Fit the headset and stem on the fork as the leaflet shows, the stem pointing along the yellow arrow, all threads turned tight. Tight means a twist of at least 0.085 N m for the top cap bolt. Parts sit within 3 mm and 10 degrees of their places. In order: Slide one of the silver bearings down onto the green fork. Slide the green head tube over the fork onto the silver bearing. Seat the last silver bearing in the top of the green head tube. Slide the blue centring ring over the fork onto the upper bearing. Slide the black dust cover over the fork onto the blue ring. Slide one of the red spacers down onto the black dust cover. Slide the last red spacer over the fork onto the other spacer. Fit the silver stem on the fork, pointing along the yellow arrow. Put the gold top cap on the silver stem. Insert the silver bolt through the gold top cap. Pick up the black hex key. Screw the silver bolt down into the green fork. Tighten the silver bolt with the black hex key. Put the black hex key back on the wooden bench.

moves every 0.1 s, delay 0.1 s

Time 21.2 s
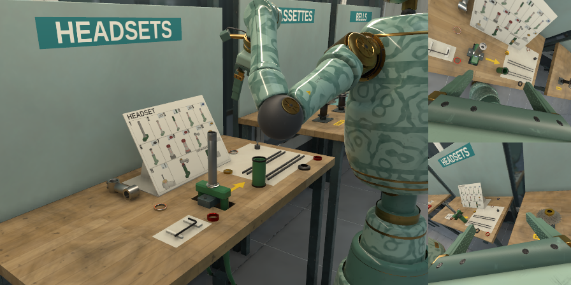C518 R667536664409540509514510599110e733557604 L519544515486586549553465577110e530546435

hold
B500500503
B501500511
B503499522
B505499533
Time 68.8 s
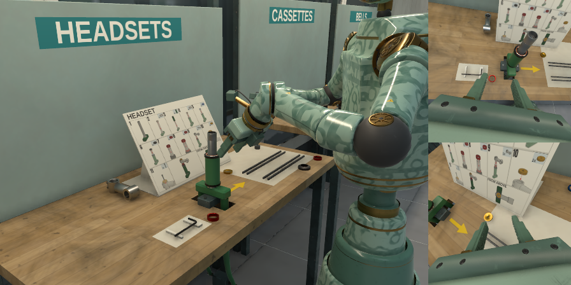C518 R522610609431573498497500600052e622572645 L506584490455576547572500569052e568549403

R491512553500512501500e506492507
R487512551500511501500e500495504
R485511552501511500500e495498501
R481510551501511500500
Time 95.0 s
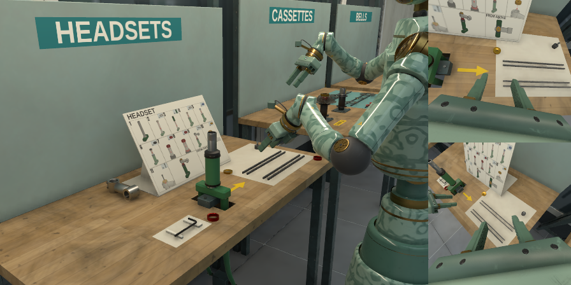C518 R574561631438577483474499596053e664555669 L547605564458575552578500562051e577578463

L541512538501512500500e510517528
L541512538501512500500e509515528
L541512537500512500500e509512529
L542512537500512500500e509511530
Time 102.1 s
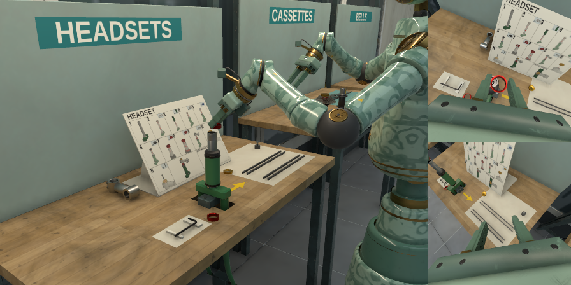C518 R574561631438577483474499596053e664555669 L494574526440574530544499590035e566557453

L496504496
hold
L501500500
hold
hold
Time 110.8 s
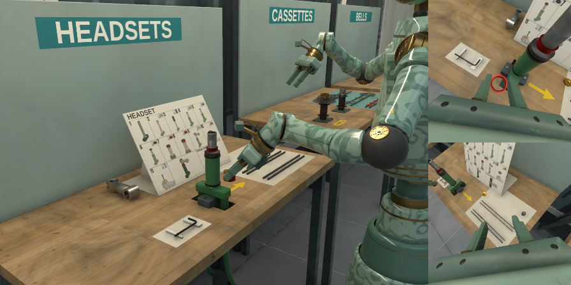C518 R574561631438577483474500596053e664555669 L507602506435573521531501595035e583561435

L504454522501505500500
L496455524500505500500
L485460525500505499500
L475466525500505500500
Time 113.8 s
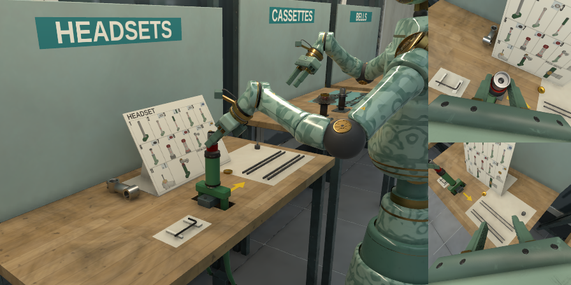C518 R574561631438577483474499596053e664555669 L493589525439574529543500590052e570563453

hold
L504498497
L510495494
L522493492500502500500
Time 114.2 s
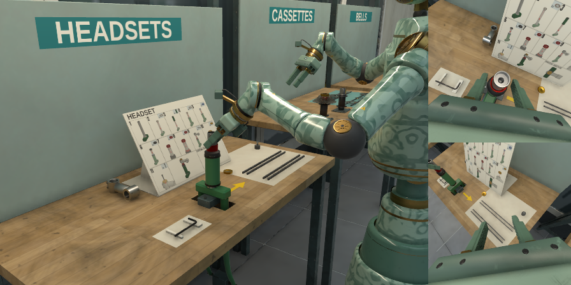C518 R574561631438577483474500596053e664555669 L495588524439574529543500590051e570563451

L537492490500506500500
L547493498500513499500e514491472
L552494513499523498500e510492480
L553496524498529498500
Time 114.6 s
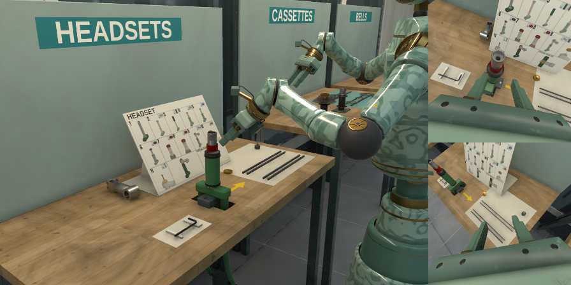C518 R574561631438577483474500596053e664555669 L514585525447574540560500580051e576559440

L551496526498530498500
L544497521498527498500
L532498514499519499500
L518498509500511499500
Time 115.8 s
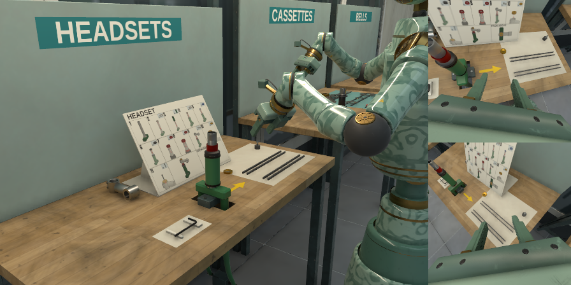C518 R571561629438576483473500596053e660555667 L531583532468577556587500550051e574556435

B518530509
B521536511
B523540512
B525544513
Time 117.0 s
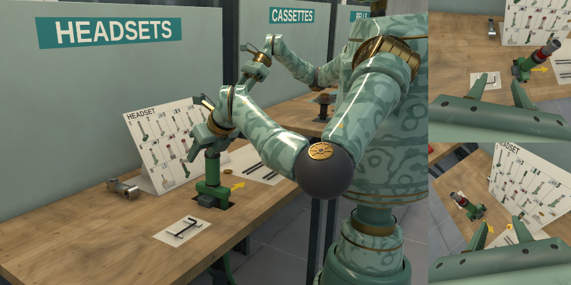C518 R512561577440577476462499593053e597555626 L484584477462577552581500559051e538556386

B512520506
B508513504
hold
B502503501
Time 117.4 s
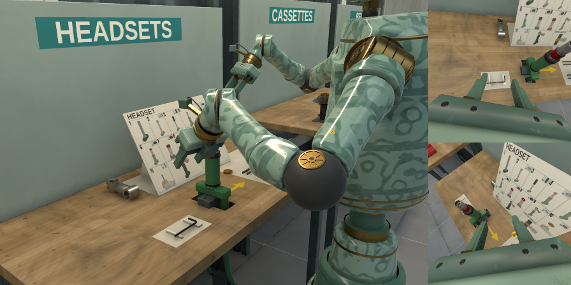C518 R506561571441577475461499592053e590555621 L479584470462577552580499560051e534556380

B505505502
B509508503
B512512504
B516516505
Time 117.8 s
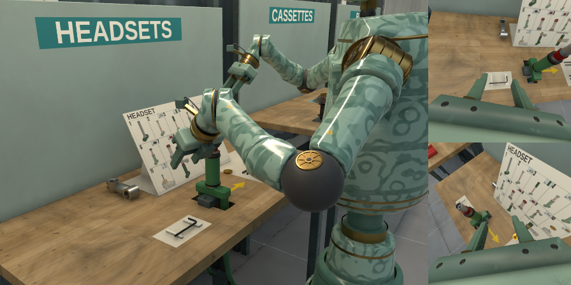C518 R501561568441576475460500592053e585555618 L475584467461577551579500561051e531556377

B519519506
B521522508
B523524509
B526526509
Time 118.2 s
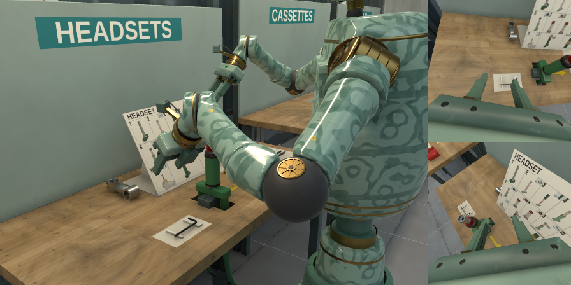C518 R486561557441576473458499591053e571555611 L463584456460577550578500563051e522556369

B528528509
B529529510
B530530511
B530531511
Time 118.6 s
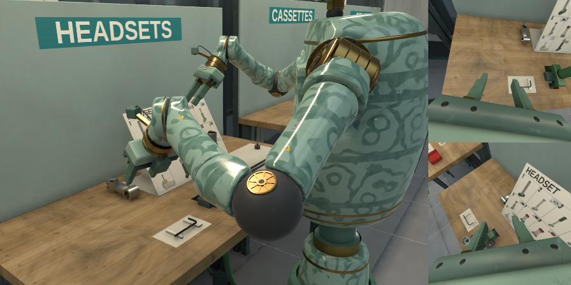C518 R471561546442576472455500589053e551555601 L450584444458577549576500565051e510556357

B529530510
B529530510
B529529510
B527527510
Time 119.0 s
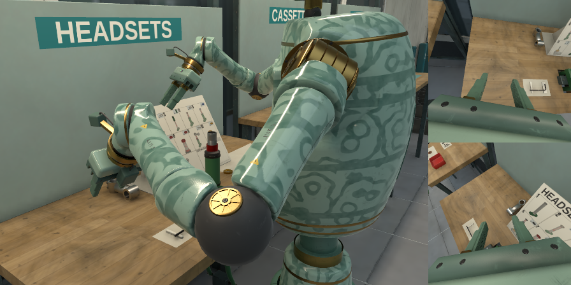C518 R453561532443577470453499588053e532555590 L436584430457577548574500567051e499556345

B525526509
B523524508
B521521507
B518518506
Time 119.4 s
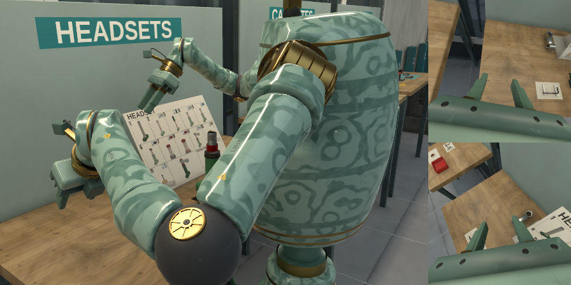C518 R439561521444577468450499587053e517555580 L424584417456577547572500569051e490556334

B514514505
B511511504
B508508503
hold
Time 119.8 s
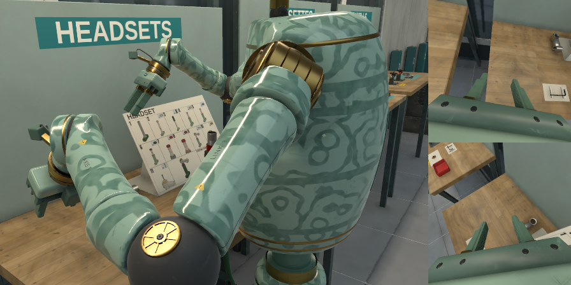C518 R432561515444577468449499586053e509555575 L419584412455577546571500570051e485556329

hold
hold
hold
hold
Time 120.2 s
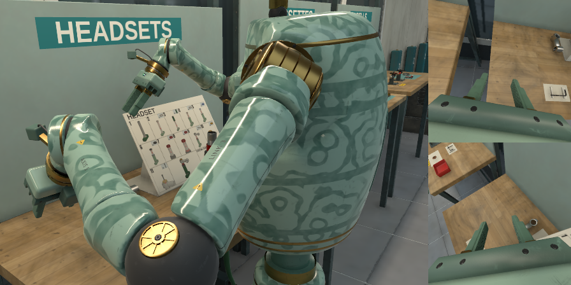C518 R432561515444577468449499586053e509555575 L419584412455577546571500570051e485556329

hold
hold
hold
R496494499500502500500
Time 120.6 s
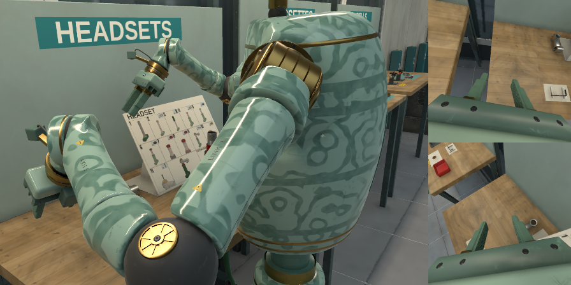C518 R432561515444577468449500586053e509555575 L419584412455577546571500570051e485556329

R490486498500505500500
R480477497500511500500
R471471497500517500500
R464474500500524500500
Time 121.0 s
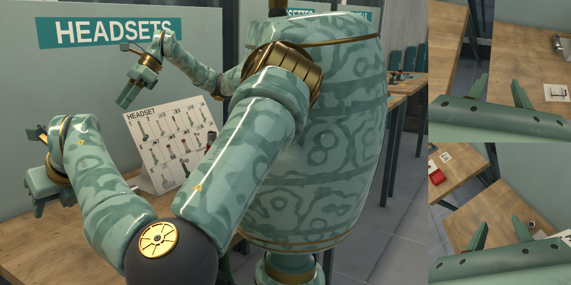C518 R424552513440577477464500593053e497550571 L419584412455577546571500570051e485556329

R462485504499530500500
R465505509499533500500e469495478
R472524513500533500500e479507479
R479538516500531500500e488515482
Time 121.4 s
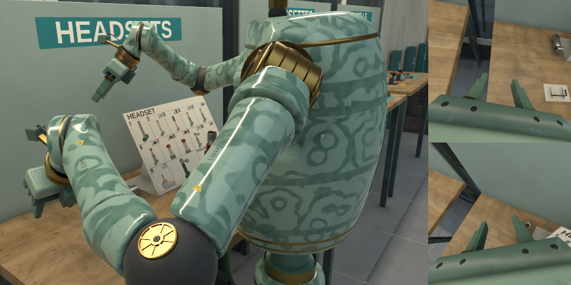C518 R409553516437577507510500599053e484546562 L419584411455577546571500570051e485556329

R485546517500528501500
R491549517500524501500
R495551517500522500500
R497551516499520500500
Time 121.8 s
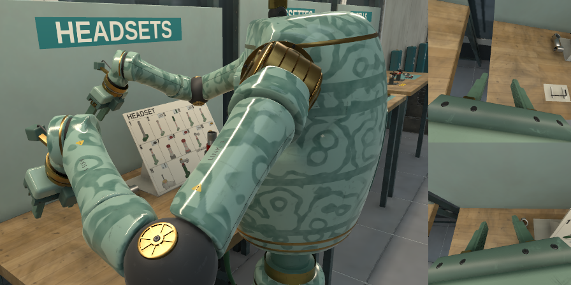C518 R403574524443577530547500588053e483555556 L419584412455577546571500570051e485556329

R498551515499519500500
R499552514500517500500
R500552514500516500500
R502551515500516500500
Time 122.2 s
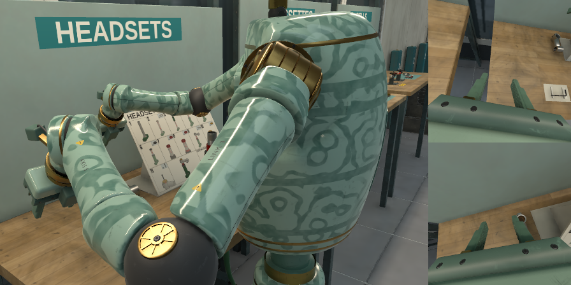C518 R402596530453576544569500572053e484563551 L419584411455577546571500570051e485556329

R503551514500515499500
R504549516500514499500
R506544518499513500500
R510532523499508500500
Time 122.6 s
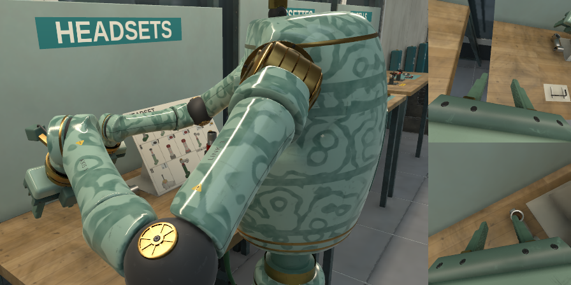C518 R403617537464577553583500555053e484568545 L419584411455577546571500570051e485556329

R513519527500502500500
R512510524
R509504518
R505502509
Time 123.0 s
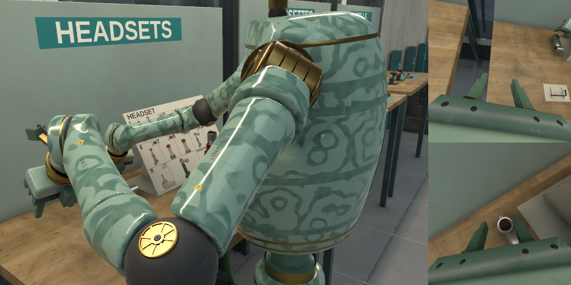C518 R407622547465577554584500554053e489569551 L419584412455577546571500570051e485556329

hold
hold
hold
R501505501
R500511502
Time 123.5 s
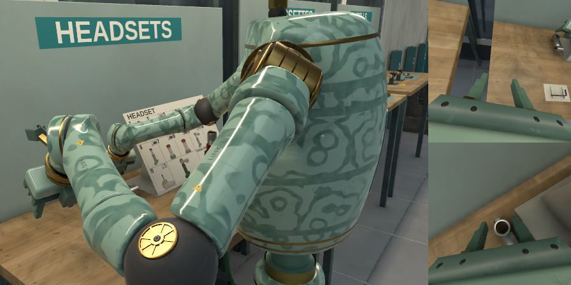C518 R407623548465577554584500554053e490569552 L419584411455577546571500570051e485556329

R500519501
R500523500
R500519500
R501511500
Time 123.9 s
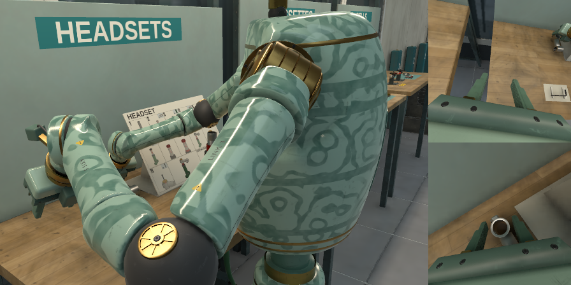C518 R407631549465577554584500554053e490571549 L419584412455577546571500570051e485556329

R501505500
hold
hold
R500499500500499500460
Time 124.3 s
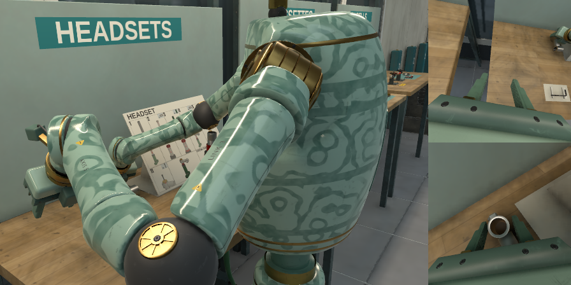C518 R407633549465577554584500554053e490571548 L419584412455577546571500570051e485556329

R501499500500500500460
R501499500500500500460
R500500500500500500490
R500500500500500500490
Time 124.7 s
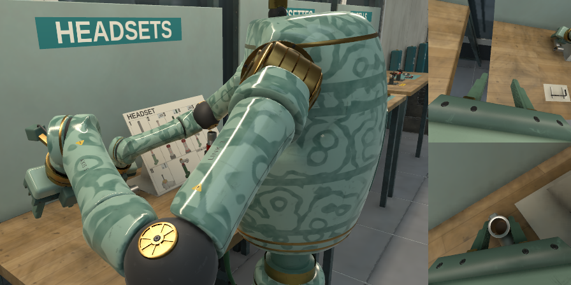C518 R407633549465577554584500554038e490571549 L419584412455577546571500570051e485556329

R500500500500500500490
hold
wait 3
R500492500
R500484500
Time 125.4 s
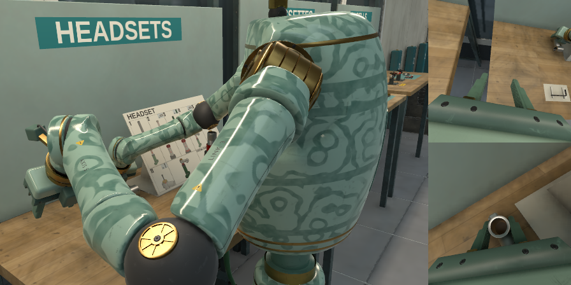C518 R407633549465577554584500554038e490571549 L419584411455577546571500570051e485556329

R501476500
R500473497
R495477488
R490483478500500500500
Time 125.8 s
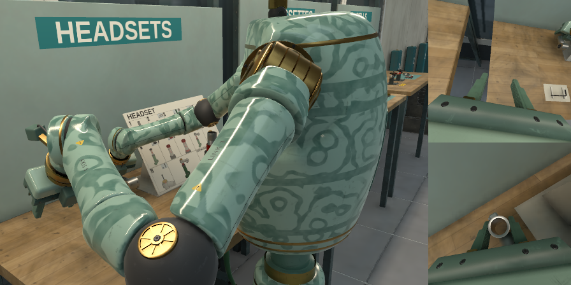C518 R407623547465577554584500554038e489569550 L419584412455577546571500570051e485556329

R492481472500496500500
R499475472500490500500e497495502
R509465477500483500500
R518457482500478500500
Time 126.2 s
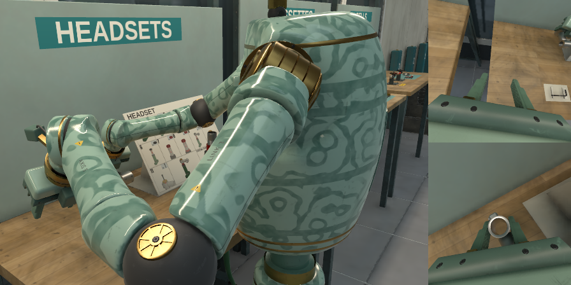C518 R405614535459577550578500563038e488567551 L419584411455577546571500570051e485556329

R523454484500475500500
R523454484500475500500
R523453483501475500500
R523453483501475500500
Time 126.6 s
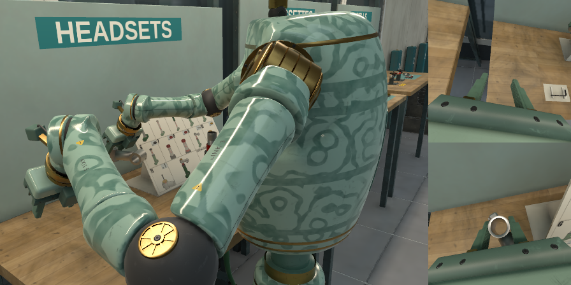C518 R415594528444576532549500587038e496560565 L419584412455577546571500570051e485556329

R524454484500475500500
R524454483500475500500
R524455483500475499500
R522458484500476499500
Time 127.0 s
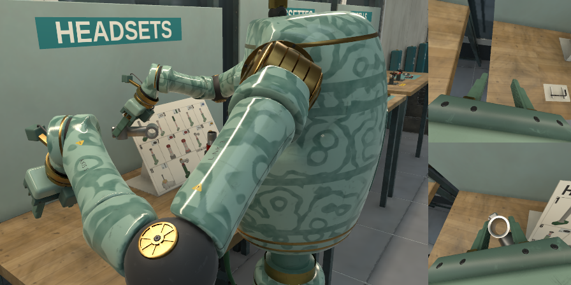C518 R427571520436576506509500600038e502549574 L419584412455577546571500570051e485556329

R517468488500482500500
R511479492500489500500
R506489496500494500500
hold
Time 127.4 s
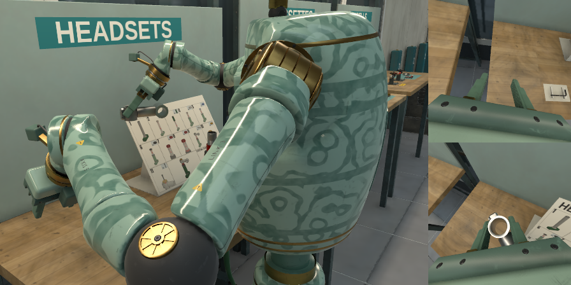C518 R432561517436576494491500600038e504543578 L419584412455577546571500570051e485556329

hold
hold
hold
B498497499
B494493496
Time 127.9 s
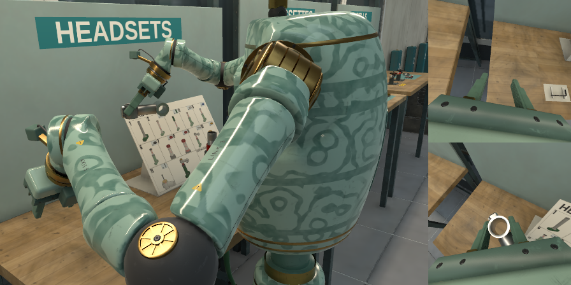C518 R432561517436576493490500599038e505543578 L419584412455577546571500570051e486556330

B489488493
B485483490
B482479488
B478475486
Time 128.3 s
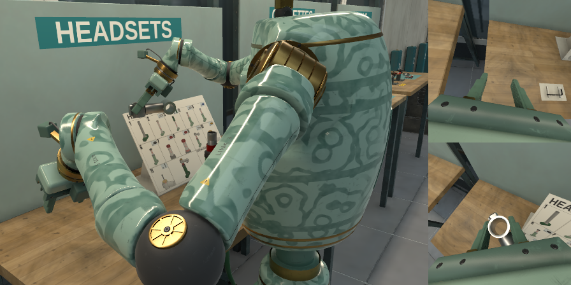C518 R440561525436576495492500600038e516543585 L424584420456577547573500568051e489556337

B475471484
B472468482
B470466480
B468464479
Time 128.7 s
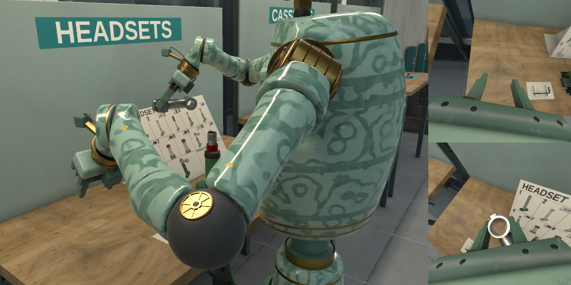C518 R457561541435576498497500600038e537543599 L436584438459577549576500565051e497556352

B467463479
B467462479
B467462478
B467463478
